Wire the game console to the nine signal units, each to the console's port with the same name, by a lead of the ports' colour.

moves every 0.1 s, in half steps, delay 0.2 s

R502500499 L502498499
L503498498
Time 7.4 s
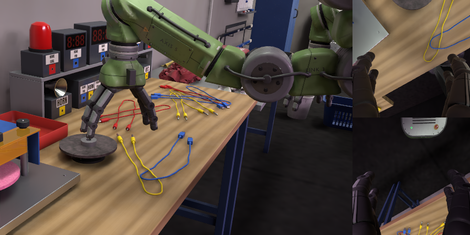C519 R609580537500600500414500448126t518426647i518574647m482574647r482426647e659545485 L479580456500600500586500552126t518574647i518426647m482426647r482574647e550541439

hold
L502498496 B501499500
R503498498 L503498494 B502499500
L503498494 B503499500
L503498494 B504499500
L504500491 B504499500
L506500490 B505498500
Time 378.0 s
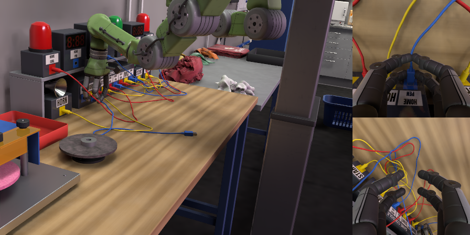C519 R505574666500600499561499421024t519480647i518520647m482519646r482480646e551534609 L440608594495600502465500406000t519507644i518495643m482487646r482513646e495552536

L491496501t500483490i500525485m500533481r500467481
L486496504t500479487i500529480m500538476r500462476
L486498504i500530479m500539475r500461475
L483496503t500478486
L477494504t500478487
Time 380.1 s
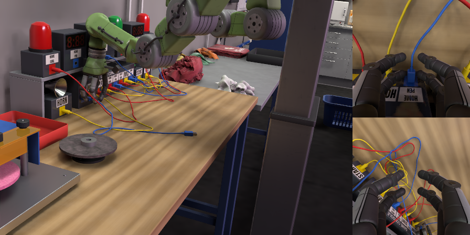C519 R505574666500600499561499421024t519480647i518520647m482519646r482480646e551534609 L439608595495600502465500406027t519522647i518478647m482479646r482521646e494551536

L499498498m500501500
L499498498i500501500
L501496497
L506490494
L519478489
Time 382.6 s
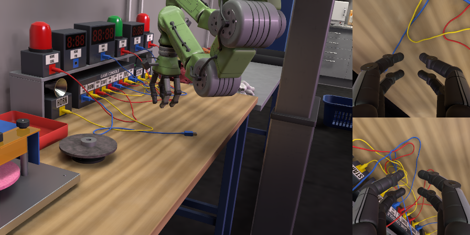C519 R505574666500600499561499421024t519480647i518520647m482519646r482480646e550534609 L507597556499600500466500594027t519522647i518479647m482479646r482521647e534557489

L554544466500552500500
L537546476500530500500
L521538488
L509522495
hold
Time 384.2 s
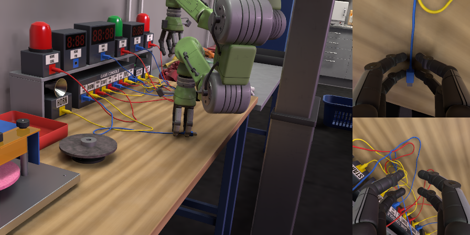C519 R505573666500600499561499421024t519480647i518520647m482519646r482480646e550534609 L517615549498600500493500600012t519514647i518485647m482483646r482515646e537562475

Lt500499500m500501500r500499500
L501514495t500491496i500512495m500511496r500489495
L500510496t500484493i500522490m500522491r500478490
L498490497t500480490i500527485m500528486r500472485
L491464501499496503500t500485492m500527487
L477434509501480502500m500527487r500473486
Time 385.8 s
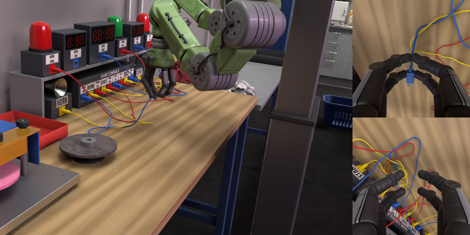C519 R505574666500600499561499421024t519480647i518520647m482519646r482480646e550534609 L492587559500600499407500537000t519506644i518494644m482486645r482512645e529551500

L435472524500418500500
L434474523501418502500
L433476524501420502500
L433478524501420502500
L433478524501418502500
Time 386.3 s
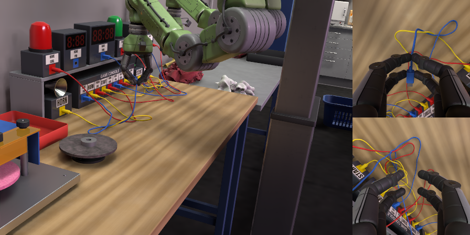C519 R505574666500600499561499421024t519480647i518520647m482519646r482480646e550534609 L474580566501600498407500462000t519506644i518494644m482486645r482512645e517543512

L435480524501418502500
L433482524501424502500
L421484528501446502500
L416486531501470502500
L431492525501488502500
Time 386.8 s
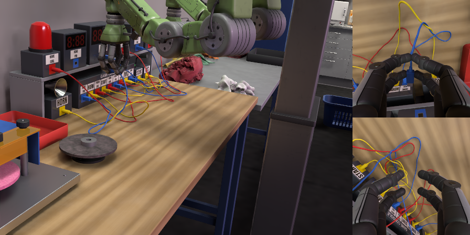C519 R505574666500600499561499421024t519480647i518520647m482519646r482480646e551534609 L455575574502600499456500410000t519506644i518494644m482486645r482512645e502538524

L454496516
L480498505
L496498498
L504498495501500502500
L502498496501500502500
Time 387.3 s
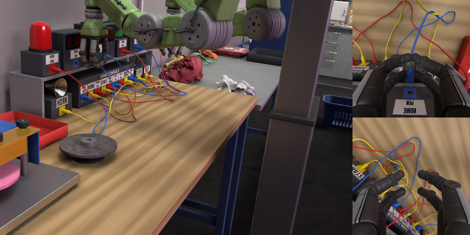C519 R505574666500600499561499421024t519480647i518520647m482519646r482480646e551534609 L441574580502600499464500407000t519506644i518494644m482486645r482512645e494537530

L502500499
hold
hold
hold
L501498497
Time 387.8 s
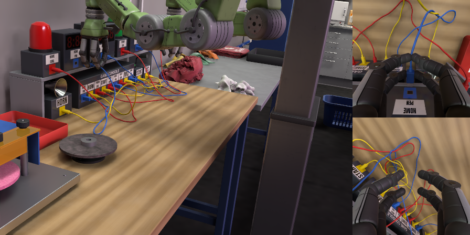C519 R505574666500600499561499421024t519480647i518520647m482519646r482480646e551534609 L442574580501600499464500407000t519506644i518494644m482486645r482512645e494537530

L491500501503498505500
L481504504505498509500e496512500
L481504504504498507500e494502501
L483500503e492494502
L489498502e491492505
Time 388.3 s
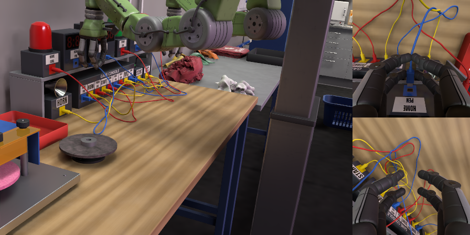C519 R505574666500600499561499421024t519480647i518520647m482519646r482480646e551534609 L439575581498600501465501406000t519506644i518494644m482486645r482512645e493538530

L494498501e493494504
L495500499502500503500e498498501
L495500499503500505500e500504500
hold
hold
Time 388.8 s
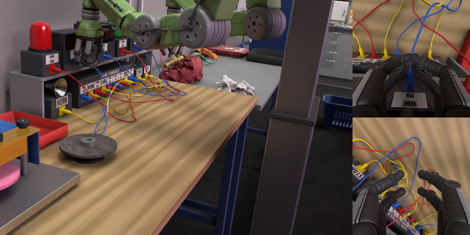C519 R505573666500600499561499421024t519480647i518520647m482519646r482480646e551534609 L436575582496600503465501406000t519506644i518494644m482486645r482512645e493538531

hold
hold
hold
hold
L493498500
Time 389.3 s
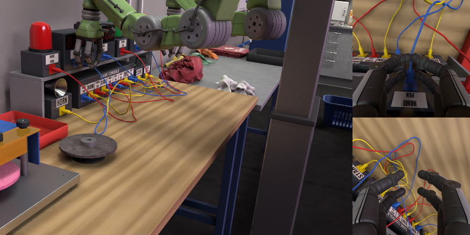C519 R505574666500600499561499421024t519480647i518520647m482519646r482480646e551534609 L436575582495600503465501406000t519506644i518494644m482486645r482512645e493538531

L486498504t500479488i500530481m500535480r500465479
L484498505t500478487i500532479m500537478r500463477
L481496504t500478486i500532478
L477496504t500477486
L474498506m500537478
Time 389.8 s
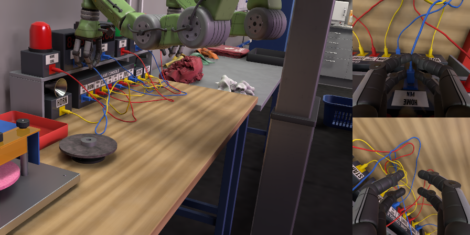C519 R505573666500600500561500421024t519480647i518520647m482519646r482480646e550534609 L435575583496600503465501406000t519506644i518494644m482487645r482512645e491537532

hold
L476498503r500462476
Li500531478m500536477
Lr500461476
hold
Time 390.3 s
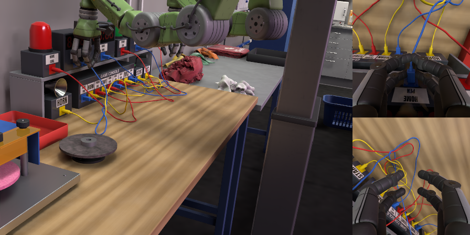C519 R505573666500600500561500421024t519480647i518520647m482519646r482480646e550534609 L434575583496600503466501406000t519504644i518495644m482487645r482512645e490536533

Lt499478486
hold
L485500502
L495500499
L505500497
L508500498m500537477
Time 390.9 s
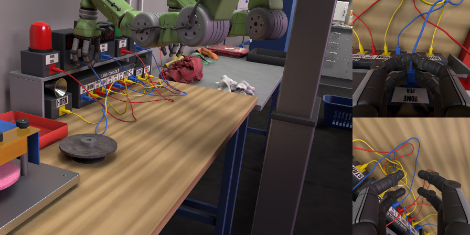C519 R505573666500600499561499421024t519480647i518520647m482519646r482480646e550534609 L434575583495600503465501406000t519505644i518495644m482487645r482512645e490537532

hold
Lt499485491i500523485m500529484r500469483
L502500499t499501498i500503497m500510495r500489495
L503498498t499514502i500486503m500494501r500506501
L507494496t500516502i500482503m500491501r500509501
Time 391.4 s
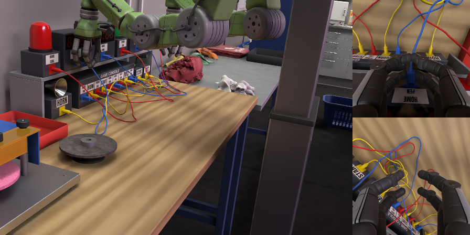C519 R504573666500600499561499421024t519480647i518520647m482519646r482480646e550534609 L434575583495600503465501406000t519506644i518495643m482487645r482513646e491537532

L505498497t500514503i500482504m500491502r500509501
L503502498t500506501i500491501m500494501
L501504497i500498500m500498500r500502500
L501500497
L499498498m500501500r500499500
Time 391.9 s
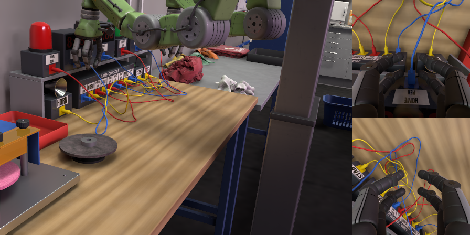C519 R505574666500600499561499421024t519480647i518520647m482519646r482480646e551534609 L435575583495600503465501406027t518521646i518478646m482478646r482522647e492537531

L499498498
L501496497
L506492494
L520488491
L535482484
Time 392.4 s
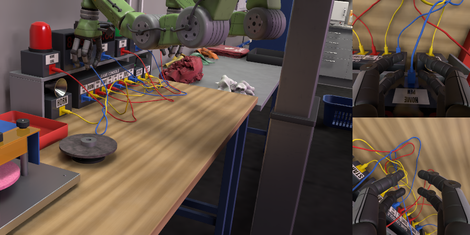C519 R505574666500600499561499421024t519480647i518520647m482519646r482480646e551534609 L435574583495600503465501406027t518521646i518479646m482479647r482521647e492537531

L560472476
L581462468
L588458464
L583458467
L562468475
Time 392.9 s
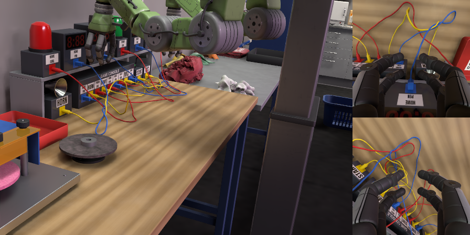C519 R505574666500600499561499421024t519480647i518520647m482519646r482480646e551534609 L451567577494600504465501406027t518521646i518479646m482479647r482521647e504536524

L539480484
L517490490
hold
hold
hold
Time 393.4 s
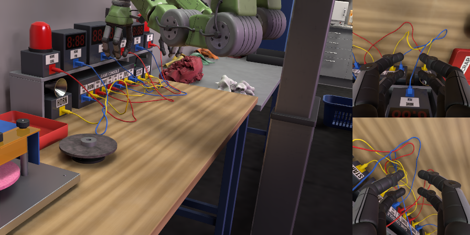C519 R505574666500600499561499421024t519480647i518520647m482519646r482480646e550534609 L460562573495600503465501406027t518521646i518479646m482479647r482521647e510531518

hold
hold
L505500497
hold
hold
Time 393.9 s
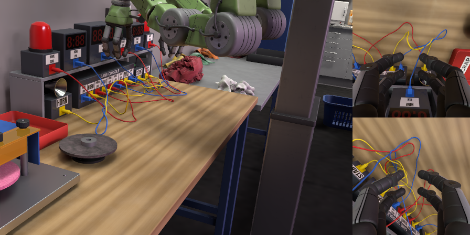C519 R505573666500600499561499421024t519480647i518520647m482519646r482480646e551534609 L461562573495600503465501406027t518521646i518479646m482479647r482521647e511531518

hold
hold
hold
hold
hold
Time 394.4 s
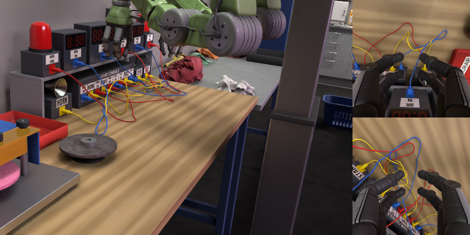C519 R505574666500600499561499421024t519480647i518520647m482519646r482480646e551534609 L461562573495600503465501406027t518521646i518479646m482479647r482521647e511531518

hold
hold
hold
hold
hold
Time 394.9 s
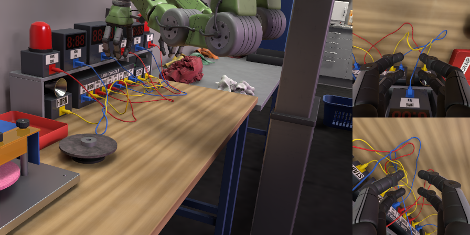C519 R505574666500600499561499421024t519480647i518520647m482519646r482480646e551534609 L461562573495600503465501406027t518521646i518479646m482479647r482521647e511531518

done
